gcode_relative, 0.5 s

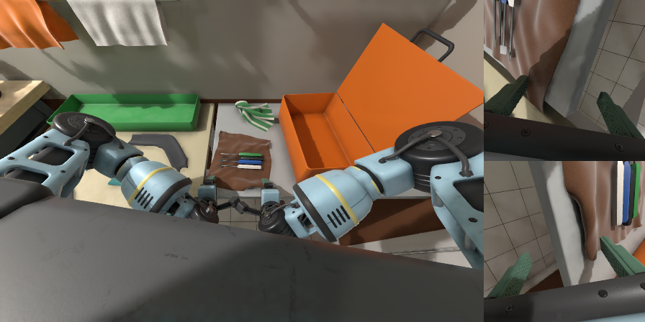R 392 -36 768, 65 11 -75, 74 14 66, 99. L 374 146 764, 64 12 -76, -75 -13 -65, 100. Base. Head 9 57. Camera 178 11 1308, 53 9 -84, 16 -99 0

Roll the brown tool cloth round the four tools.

T1 G91 G1 X0.0 Y-0.1 Z-5.1
